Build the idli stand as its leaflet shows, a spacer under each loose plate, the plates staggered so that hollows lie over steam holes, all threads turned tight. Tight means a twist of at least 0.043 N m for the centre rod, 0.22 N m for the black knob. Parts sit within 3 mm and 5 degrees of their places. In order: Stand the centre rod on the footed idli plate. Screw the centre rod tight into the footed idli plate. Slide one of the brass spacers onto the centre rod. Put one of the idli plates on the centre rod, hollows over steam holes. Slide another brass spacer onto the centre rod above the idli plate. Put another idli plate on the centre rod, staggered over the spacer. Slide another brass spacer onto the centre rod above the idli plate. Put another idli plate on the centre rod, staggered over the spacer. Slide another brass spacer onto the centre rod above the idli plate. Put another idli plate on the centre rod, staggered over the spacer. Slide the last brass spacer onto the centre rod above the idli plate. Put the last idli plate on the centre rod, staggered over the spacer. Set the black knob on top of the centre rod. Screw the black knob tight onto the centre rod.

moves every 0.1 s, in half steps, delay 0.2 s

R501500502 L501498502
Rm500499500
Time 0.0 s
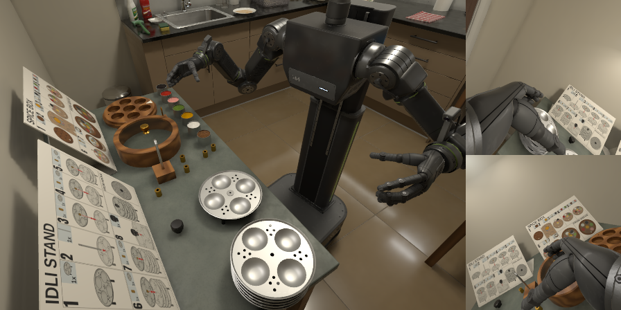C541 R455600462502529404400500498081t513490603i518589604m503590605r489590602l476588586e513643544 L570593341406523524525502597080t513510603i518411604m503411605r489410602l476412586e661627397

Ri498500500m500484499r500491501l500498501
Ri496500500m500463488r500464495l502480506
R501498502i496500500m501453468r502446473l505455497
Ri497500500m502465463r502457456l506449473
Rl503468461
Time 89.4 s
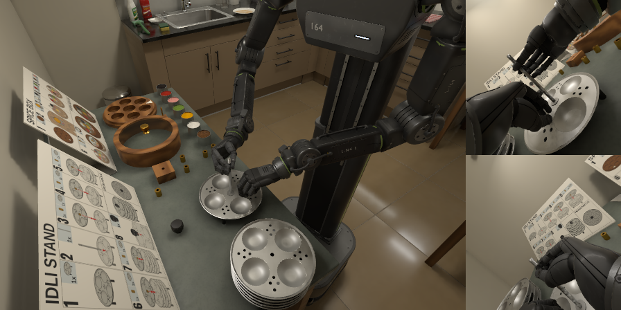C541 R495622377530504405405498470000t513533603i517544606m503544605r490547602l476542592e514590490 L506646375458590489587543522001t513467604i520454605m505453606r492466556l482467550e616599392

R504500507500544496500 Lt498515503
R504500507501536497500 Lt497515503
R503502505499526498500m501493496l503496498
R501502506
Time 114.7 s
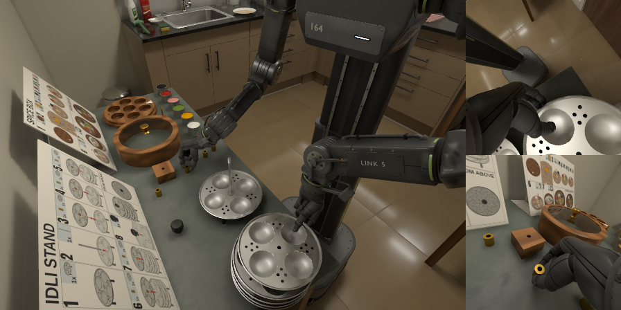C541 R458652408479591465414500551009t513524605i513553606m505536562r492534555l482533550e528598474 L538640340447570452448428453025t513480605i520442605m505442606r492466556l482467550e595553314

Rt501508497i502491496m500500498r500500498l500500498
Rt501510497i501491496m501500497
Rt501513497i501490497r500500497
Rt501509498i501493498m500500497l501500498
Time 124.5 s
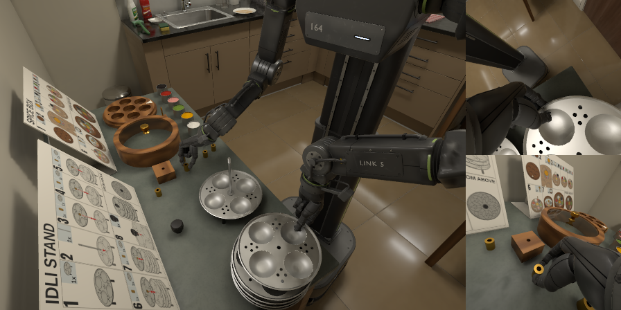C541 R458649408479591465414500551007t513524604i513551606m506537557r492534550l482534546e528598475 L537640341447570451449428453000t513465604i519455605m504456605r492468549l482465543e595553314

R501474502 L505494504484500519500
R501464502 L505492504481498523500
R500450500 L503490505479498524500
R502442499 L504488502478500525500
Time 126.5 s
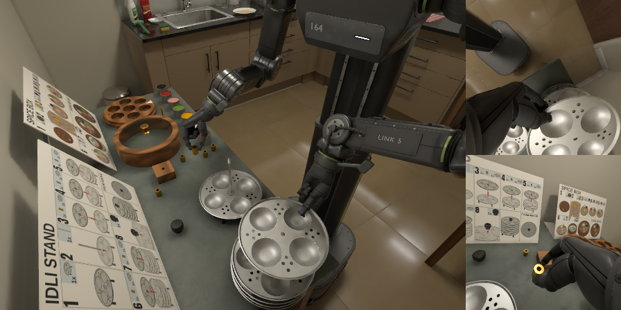C541 R470622398497592460400500508007t513525604i513551606m506537557r492534550l482534546e529596481 L538624341432539437471408474000t513466604i519455605m504457604r492468549l482465543e602554314

R524474478498468501500
R525476480500468500500
R526476477500470500500
R527476479500470500500e463490508
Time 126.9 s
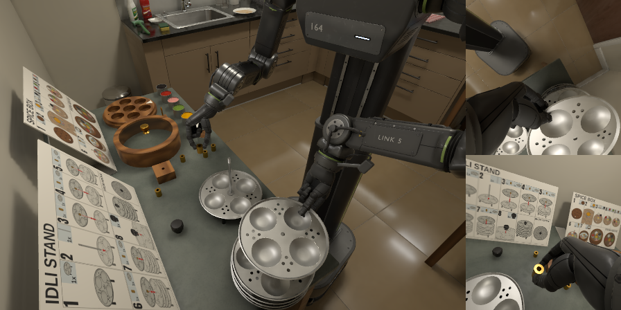C541 R474618394504591460400500491007t513525604i513551606m506537557r492534550l482534546e525595483 L538624341432539437471408474000t513466604i519455605m504457604r492468549l482465543e602555314

R526476477499470498500e452486513
R525476480499470498500t501506498e449484512
R525478480499470498500t501507498i501493498m500500499r499501499l500500499
R525478480500470500500t501508498i501492498m500500498
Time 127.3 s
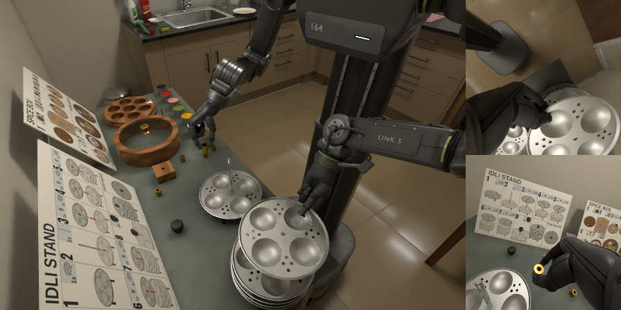C541 R478614391510592461403500475007t513525604i513551606m506537557r492534550l482534546e520594484 L538624341432539437471408474000t513466604i519455605m504457604r492468549l482465543e602555314

R525478480498470501500t501509498i501490497r500501498l500501498
R526478477498468501500t501508498i501492497m500500498
R525480480499468498500t501505499i501495499
R524482478499470498500m499500500l500500501
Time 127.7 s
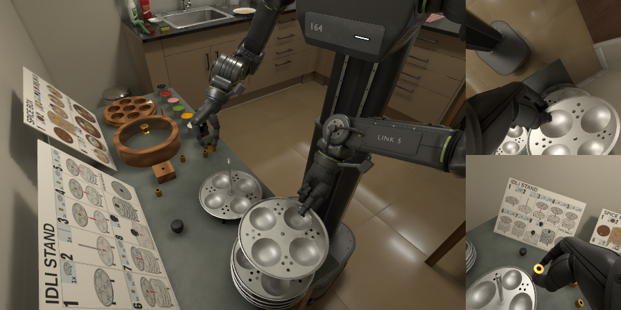C541 R482611387516591463409500459006t513525604i513551606m506537555r492535549l482535544e513592485 L538624341433539437471408474000t513466604i519455605m504457604r492468549l482465543e602555314

R525484480499470498500t500507498i501493498
R525484480500470500500t500505499i501494498
R524484481500470500500r500500501
R524484481500470500500m500500501
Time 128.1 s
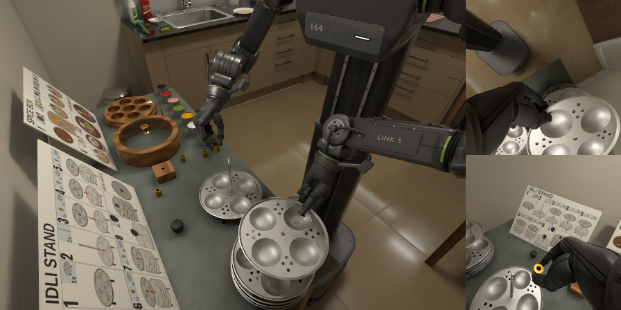C541 R486608384523591466417500444006t513525604i513551606m505537555r492535548l482535544e508590484 L538624341433539437471408474000t513466604i519455605m504457604r492468549l482465543e602555314

R524488481500470500500i500495499
R521488480499470498500t500507498i500494498
R522492482499470498500t500506499i500495499l501499500
R520496483499470498500i501494498
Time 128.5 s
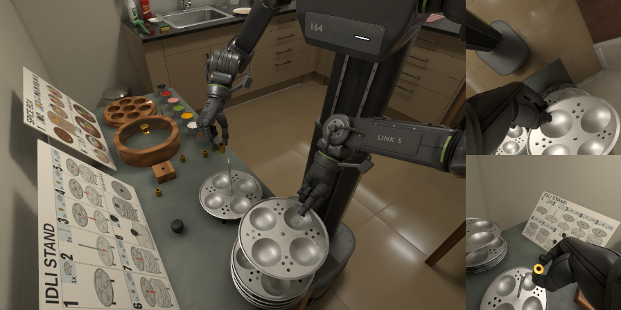C541 R490606381528592471427500432007t513525604i513551606m505537555r492535549l482535545e504589482 L538624341433539437471408474000t513466604i519455605m504457604r492468549l482465543e602555314

R518502487498476501500t501507498i501493498
R514508489498484501500t501505498i501495498
R510508494
R505506497500496500500t501505499
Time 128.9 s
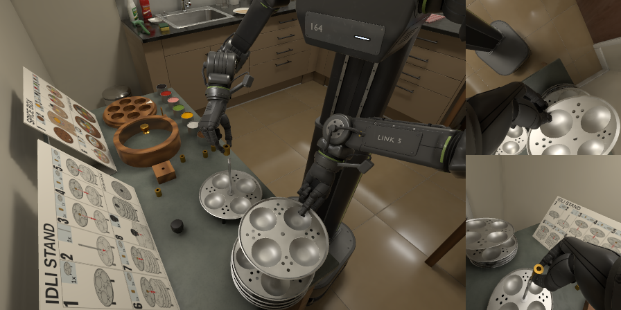C541 R493606378532591475438500421006t513525604i513551606m505537555r492535549l482534545e500587480 L538624341433539437471408474000t513466604i519455605m504457604r492468549l482465543e602555314

R504502500
hold
hold
hold
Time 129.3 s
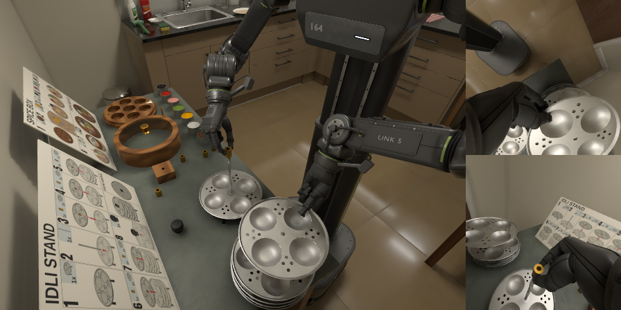C541 R494607377533591476440500420007t513525604i513551605m505537555r492535549l482534545e499587480 L538624341433539437471408474000t513466604i519455605m504457604r492468549l482465543e602555314

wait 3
R502502503
R500506504
R500508504
R502508503
R501508502
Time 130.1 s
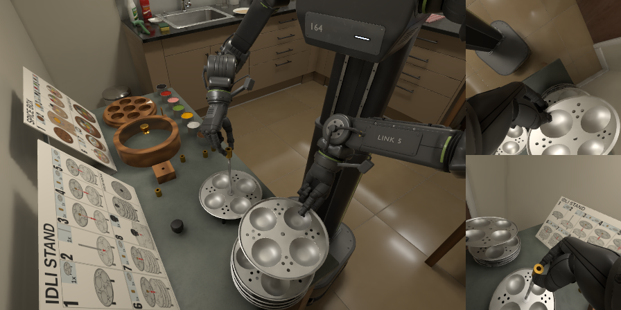C541 R494608377533591476440500420007t513525604i513551605m505537555r492535549l482534545e499587480 L538624341433539437471408474000t513466604i519455605m504457604r492468549l482465543e602555314

R501508502
R501508502
R501510502
R503510501
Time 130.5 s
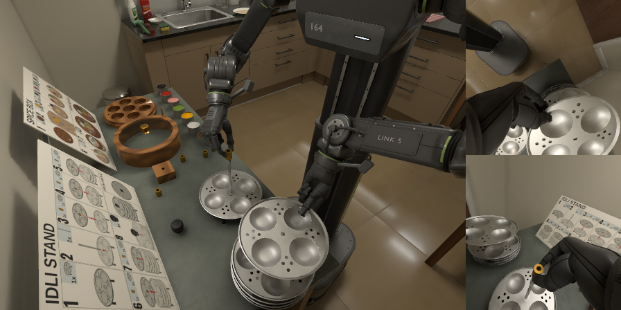C541 R494609377533591476440500420007t513525604i513551605m505537555r492535549l482534545e500588480 L538624341433539437471408474000t513466604i519455605m504457604r492468549l482465543e602555314

R503510501
R501508502
hold
hold
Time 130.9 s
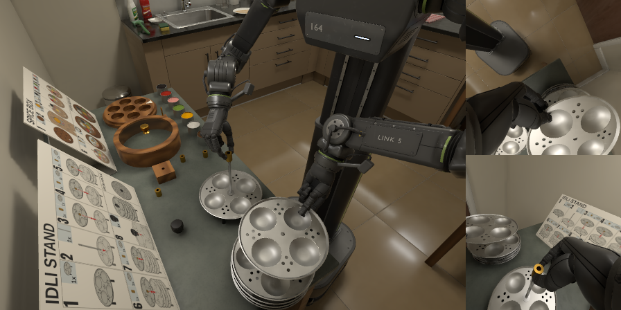C541 R494611377533591476440500420007t513525604i513551605m505537555r492535549l482534545e500588481 L538624341433539437471408474000t513466604i519455605m504457604r492468549l482465543e602555314

hold
hold
hold
hold
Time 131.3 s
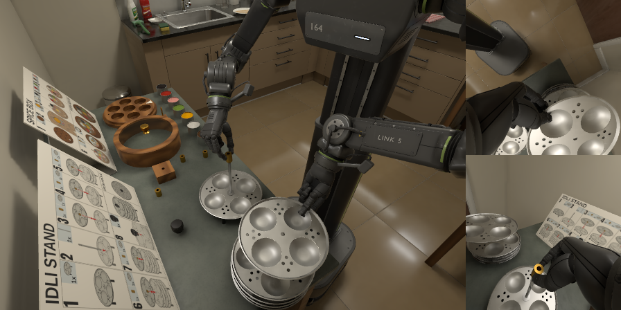C541 R494611377533591476440500420007t513525604i513551605m505537555r492535549l482534545e501588481 L538624341433539437471408474000t513466604i519455605m504457604r492468549l482465543e602555314

R504510502t499505499m500500501
R505524501
R505540501
R503552501
R503564501
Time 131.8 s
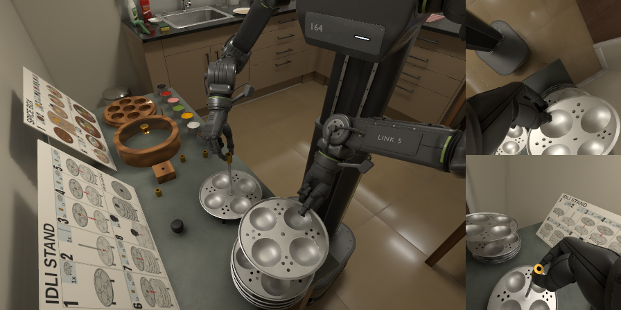C541 R494613377533591476441500420007t513525604i513551605m505537556r492535549l482534545e501588481 L538624341433539437471408474000t513466604i519455605m504457604r492468549l482465543e602555314

R501574502
R503580501
R503582501t501506498
R501580502t502508498i501494499m500500499
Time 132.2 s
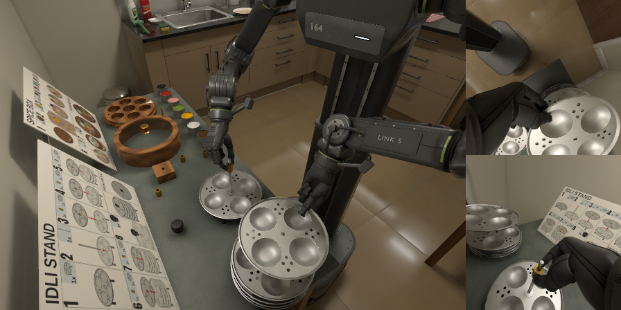C541 R494622377533591476441500420007t512525604i513551605m505537556r492535549l482534545e504589482 L538624341433539437471408474000t513466604i519455605m504457604r492468549l482465543e602555314

R502574503t502509497i501493498r500500499l500501499
R502564503t502510497i501491497m500500498
R503554501t501511497i501490497r499501498
R501540502t501509498i501492498m500501498l500500499
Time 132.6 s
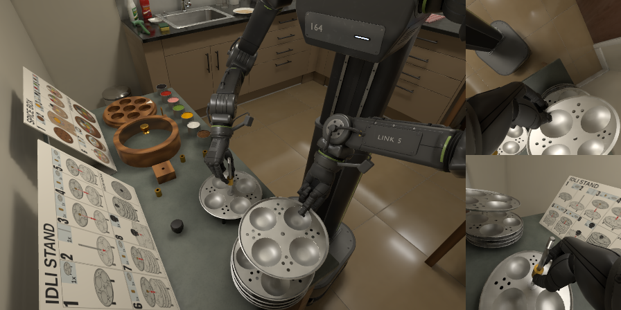C541 R494635377533591476441500420006t512525604i513551605m505537556r492535549l482534545e507591481 L538624341433539437471408474000t513466604i519455605m504457604r492468549l482465543e602555314

R501530502t501508498i501493498
Rt502507498i501494498
R503508501t502505499i501496499m500500501r500500501
Rr500499501l500500501
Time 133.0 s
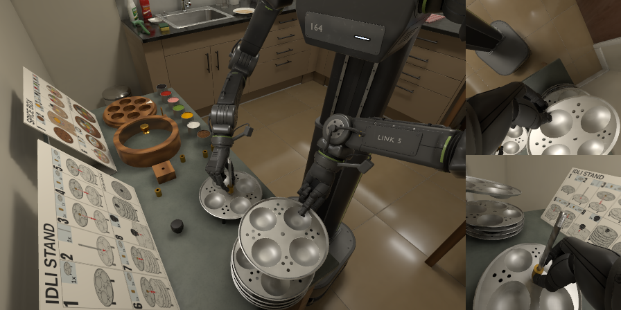C541 R494643377533591476441500420006t512525604i513551606m505538553r491536547l482535543e508592480 L538624341433539437471408474000t513466604i519455605m504457604r492468549l482465543e602555314

Rt501505499m500499502r500499502
Rl501500502
hold
Rt501504499i500496499l500500501
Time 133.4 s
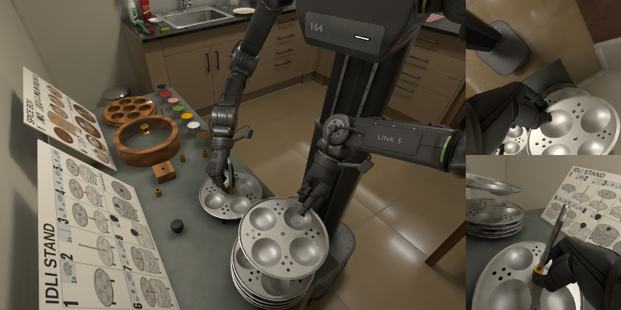C541 R494644377533591476440500420007t513525604i513551606m505537555r491535549l482535544e509592480 L538624341433539437471408474000t513466604i519455605m504457604r492468549l482465543e602555314

Rt500501500i500499500l500500499
Rt500499500i500501500r500500499
Rt500499500i500501500l500500499
Rt500498500i500502500
Rt501498500i500503500
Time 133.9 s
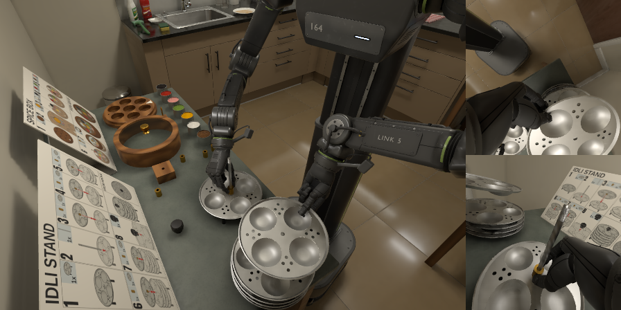C541 R494644377533591476440500420008t512524604i513552606m505537555r491535549l482535544e509592480 L538624341433539437471408474000t513466604i519455605m504457604r492468549l482465543e602555314

Rt501494500i500507500m500500501r500500501l500500501
Rt500489500i500512500m500499503r500499504l500500502
Rt500485500i500515499l501499504
Rt500486500i500515499m500500505r500500503
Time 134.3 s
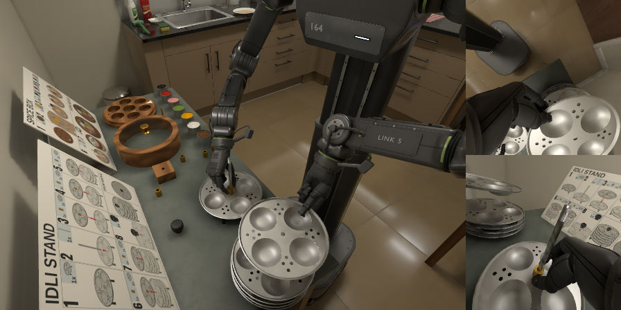C541 R494644377533591476440500420013t513521604i513556606m505537556r491535549l481534544e509592480 L538624341433539437471408474000t513466604i519455605m504457604r492468549l482465543e602555314

Rt500492500r500500502l501499502
Rr500500502l500499502
Rm500500502l500500501
Rm500500501r500500501l500500501
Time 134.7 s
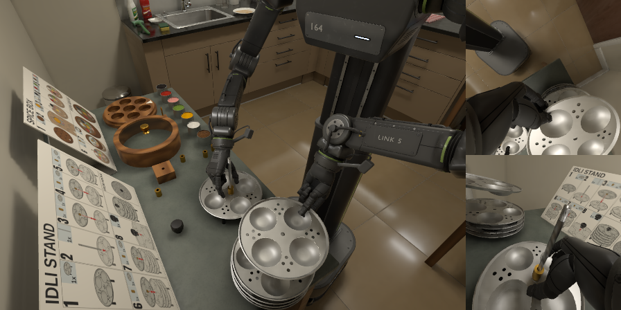C541 R494644377533591476440500420037t513505605i513573605m505536561r491534553l482533548e509592480 L538624341433539437471408474000t513466604i519455605m504457604r492468549l482465543e602555314

Ri499500500r500500501
hold
R499498503
R494494506
R487486513
R474472523l500500501
R461462535500498500500
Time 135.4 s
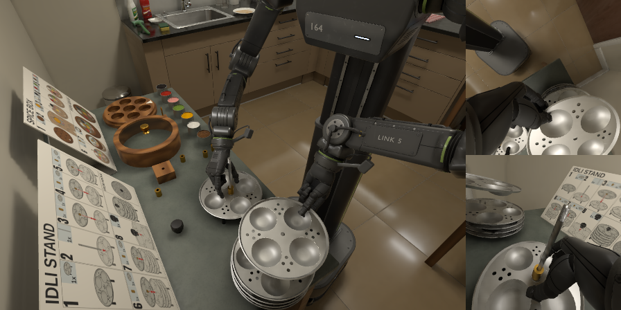C541 R494644377533591476440500420038t513505605i512574605m505536562r491534555l482533549e508592480 L538624341433539437471408474000t513466604i519455605m504457604r492468549l482465543e602555314

R450458549500490500500
R444462566500480500500
R439468588500464500500
R433474610500452500500
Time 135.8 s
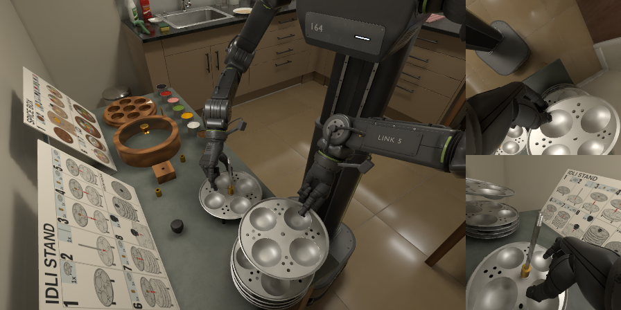C541 R489639382533591476442500419038t513505605i512574605m505536562r491534555l482533550e503588484 L538624341432539437471408474000t513466604i519455605m504457604r492468549l482465543e602555314

R427482630500446500500
R424490641500444500500
R432498639500446500500
R442504628499448498500
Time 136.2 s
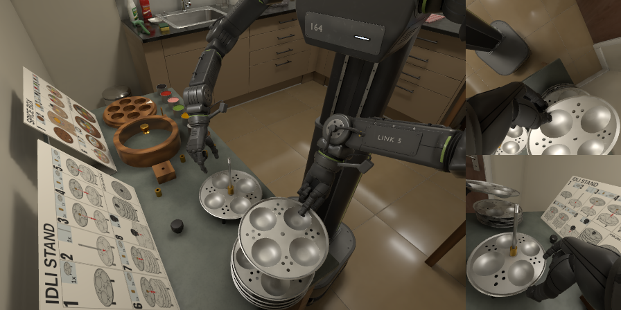C541 R479635398537592485462500408038t513505605i512574605m505536562r491534555l482533550e488572495 L538624341432539437471408474000t513466604i519455605m504457604r492468549l482465543e602555314

R458514605497456499500
R472522582497466499500
R488532558499478498500
R499536540
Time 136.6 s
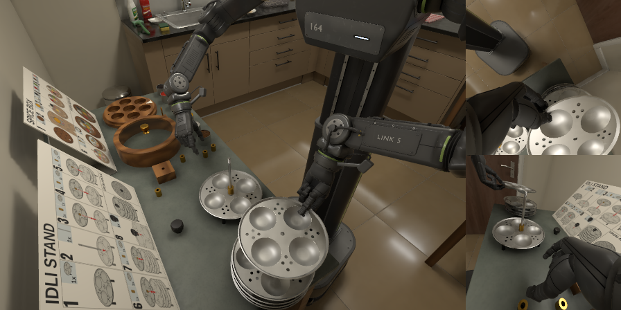C541 R469636419540592496489500401038t513505605i512574605m505536562r491534555l482533550e484562501 L538624341432539437471408474000t513466604i519455605m504457604r492468549l482465543e602555314

R504528523
R504516511
R503506505501500502500
hold
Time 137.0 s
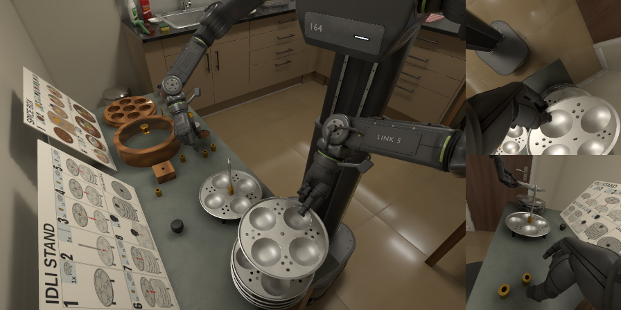C541 R467641426541591499498500400038t513505605i512574605m505536562r491534555l482533550e485564501 L538624341433539437471408474000t513466604i519455605m504457604r492468549l482465543e602555314

hold
hold
hold
hold
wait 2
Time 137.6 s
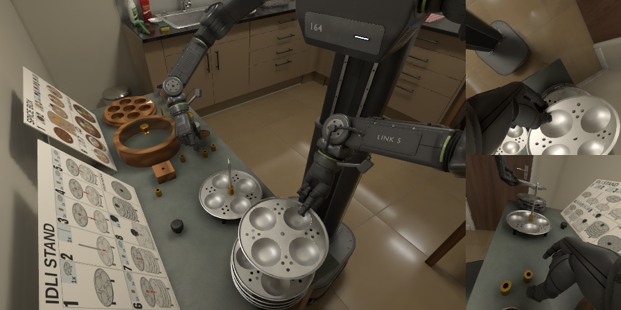C541 R467642427541591499498500400038t513505605i512574605m505536562r491534555l482533550e486564501 L538624341433539437471408474000t513466604i519455605m504457604r492468549l482465543e602555314

hold
R503498498
hold
hold
R503498501
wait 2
R508512502t500504500i501494500
R514526501
R519538500t500504500i500494500
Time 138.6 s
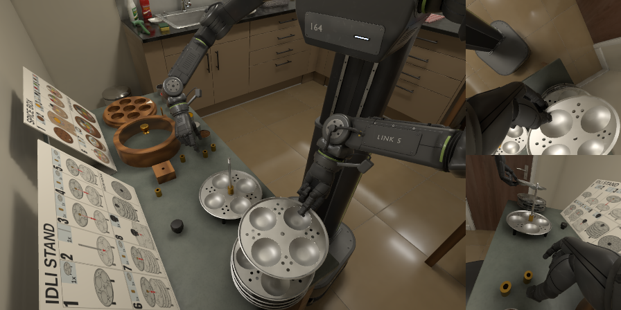C541 R467642427541591499498500400038t513505605i512574605m505536562r491534555l482533550e486564501 L538624341433539437471408474000t513466604i519455605m504457604r492468549l482465543e602555314

R521542499t500504500i500495500
R519538500i500495500
R519532500t500504500i500495500
R514524501t500504500i500495500
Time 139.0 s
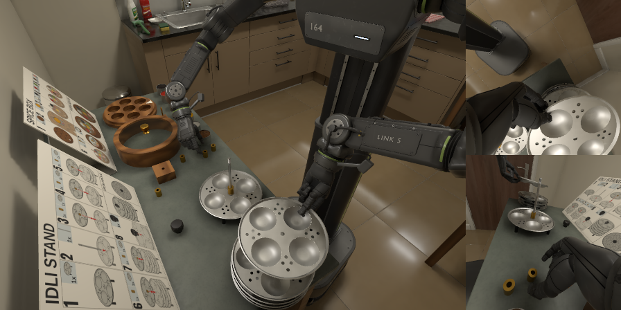C541 R469647427541591499498500400030t513509605i513567605m505536562r491534555l482533550e487567499 L538624341433539437471408474000t513466604i519455605m504457604r492468549l482465543e602555314

R512516500t500504500i500496500
Rt500504500i500496500
Rt500504500i500496500
Rt500504500i500496500
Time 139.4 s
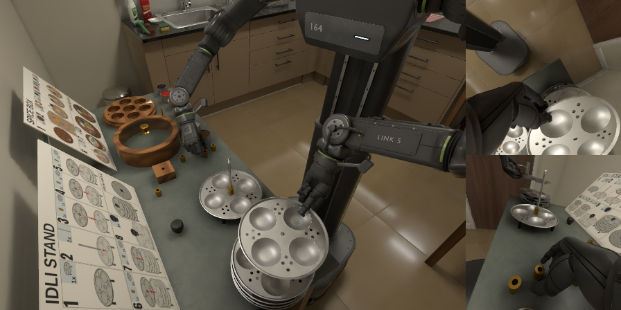C541 R471652427541591499498500400022t513514605i513561605m505536562r491534555l482533550e489570498 L538624341433539437471408474000t513466604i519455605m504457604r492468549l482465543e602555314

Rt500505500i500496500
Rt500505500i500496500
Rt500505500i500496500
Rt500505500i500496500
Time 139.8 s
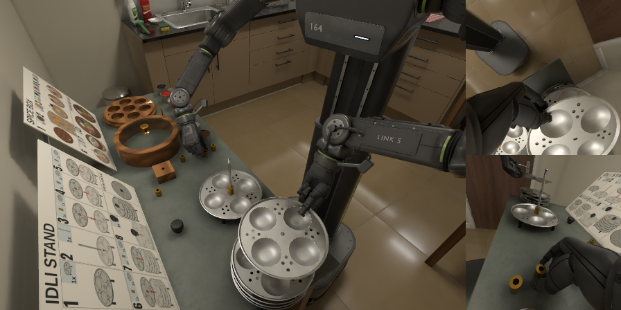C541 R472652427541591499498500400016t513518605i513557605m505536562r491534555l482533550e489570498 L538624341433539437471408474000t513466604i519455605m504457604r492468549l482465543e602555314

Rt500505500i500496500
Rt499505500i500496500
Rt500501500i499500500
Rt500505498i500496498l501500499
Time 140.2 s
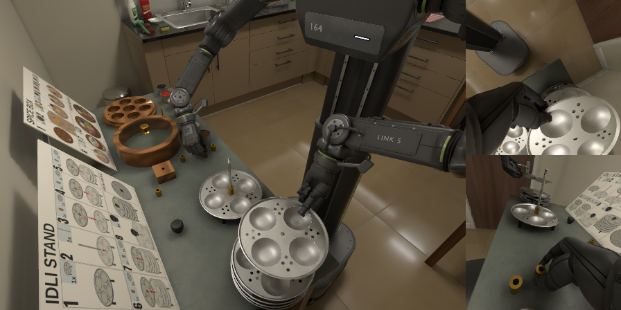C541 R472652427541591499498500400008t513524605i513553605m505536562r491534555l482533550e489570498 L538624341433539437471408474000t513466604i519455605m504457604r492468549l482465543e602555314

Rt501509497i502491497m500500498r500500498l501500498
Rt501512496i502488496m500500497
Rr500500498l501500498
Rt501509497i501491497m500500497r500500498l501500498
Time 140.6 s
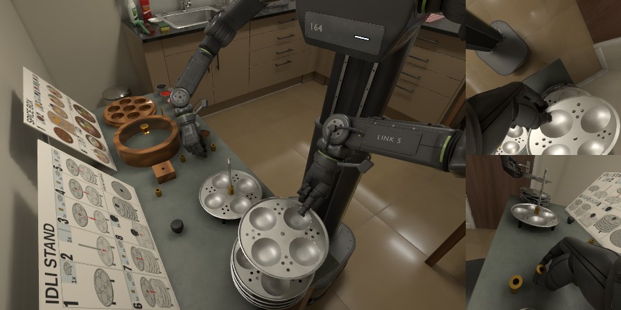C541 R472652427541591499498500400005t513526604i513551605m505537561r491534554l482533549e489570498 L538624341433539437471408474000t513466604i519455605m504457604r492468549l482465543e602555314

Rt500505499i500495499r500500498
Rt500504499i500496499m500500497r500500498l500500498
Rr500500498
Rm500500498r500501498
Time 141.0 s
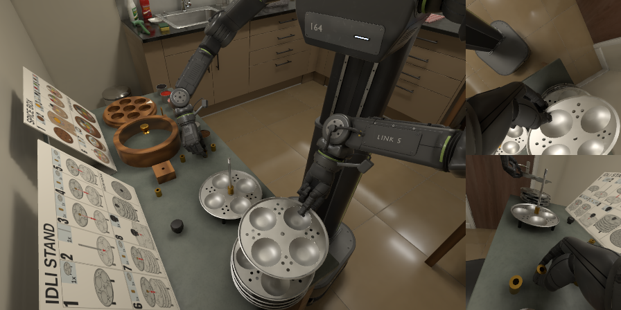C541 R472652427541591499498500400006t513526604i513551605m505537558r492534552l483533547e489570498 L538624341433539437471408474000t513466604i519455605m504457604r492468549l482465543e602555314

Rl500501499
L503496501
R503494501 L500480504
R503486501 L498460508499502503500
R503474501 L491444520499514503500
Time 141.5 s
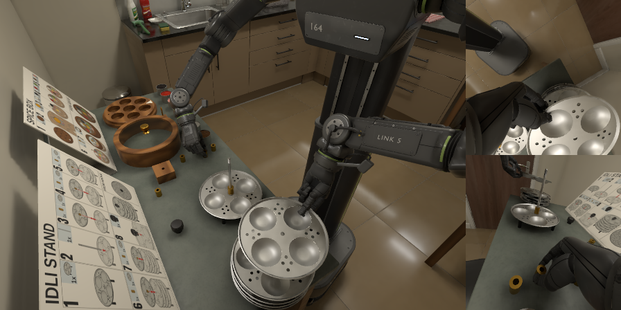C541 R472652427541591499498500400006t513526604i513551605m505537556r492535550l482534545e489570498 L538624341433539437471408474000t513466604i519455605m504457604r492468549l482465543e602555314

R501464502 L481438530497530502500
R501450502 L474444542497542502500
R503442501 L469452546497550502500e474466492
R503444498 L467462550497552502500e470468492
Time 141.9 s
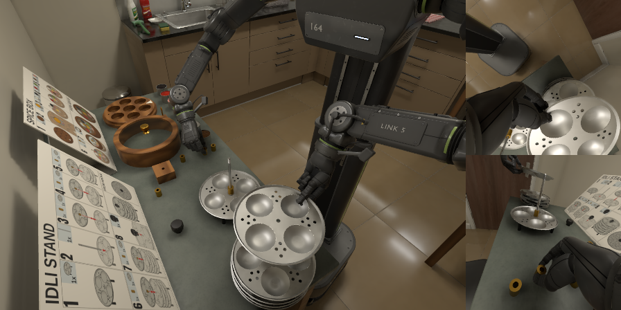C541 R472648427541591499498500400006t513526604i513551605m505537556r492535550l482534545e488568500 L535616344427538444469408477000t513466604i519455605m504457604r492468549l482465543e601552312

R503452498t501506499i501494498 L465470551495552503500
R502460496499502498500t501507499i501493498r500500499 L464478552495552503500
R502464496499504498500t502506499i501494499m500501499r500501499l500500499 L462484553497552502500
R501466495499506498500t501505499i500496499 L462488553497554502500
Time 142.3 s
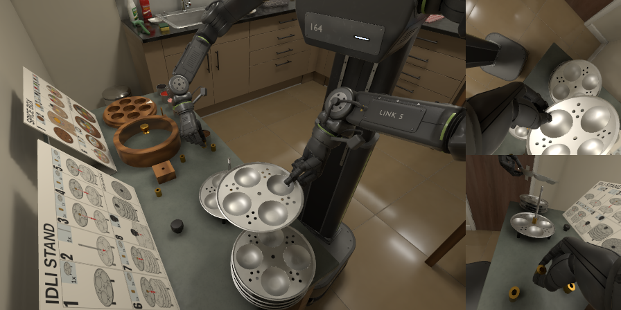C541 R472640427540591499498500400006t513525604i513551605m505537556r492535550l482534545e486563503 L529610353414537465465407488000t513466604i519455605m504457604r492468549l482465543e597547311

R500466493500508500500 L463492550497554502500
R500466493500510500500m500500501r500500501l500500501 L463496550497554502500
R502468492500512500500m500499501 L464500549497552502500
R501468490500512500500 L467502546497550502500
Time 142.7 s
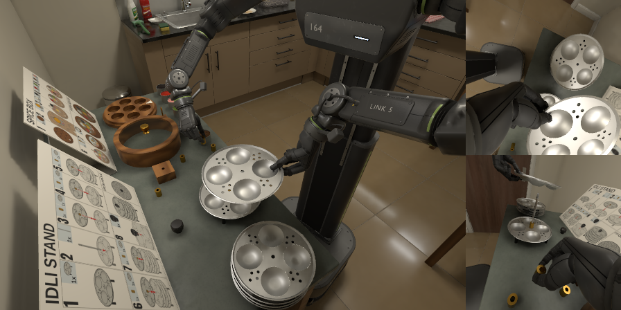C541 R471635426541591498495500400006t513526605i513551605m505538555r492536549l482534544e485559505 L522609362407536491464407500000t513466604i519455605m504457604r492468549l482465543e591543311

R503468489498512501500 L471504541499546503500
R501468490498512501500 L478508530499538503500
R501470490500512500500 L484512524499526503500
R503470489499512498500 L492518514498516501500
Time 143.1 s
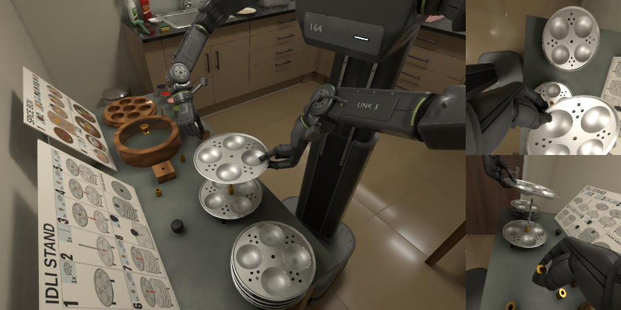C541 R471630424540591495488500401006t513526605i513552605m506537556r492536550l482534545e484555507 L516609370408536516466407511000t513466604i519455605m504457604r492468549l482465543e584540312

R502472487499512498500 L498522508
R503472489500512500500 L501518502
R501472490500512500500
R501472490500512500500
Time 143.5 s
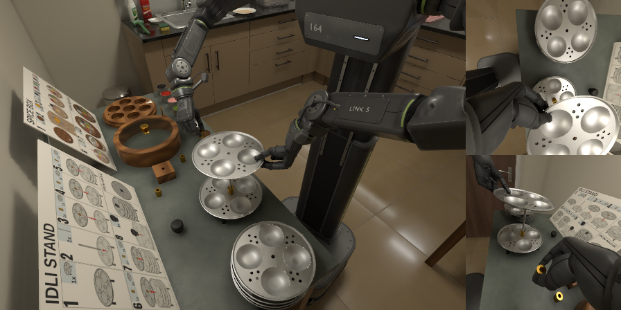C541 R471626422540591492481500402006t513526605i513552605m506537556r492536550l482534545e483552508 L515612372410536524467407515000t513466604i519455605m504457604r492468549l482465543e581540313

R501474490498512501500
R501474490500512500500
R503474489500512500500 L504498500501500502500
R502476487500512500500
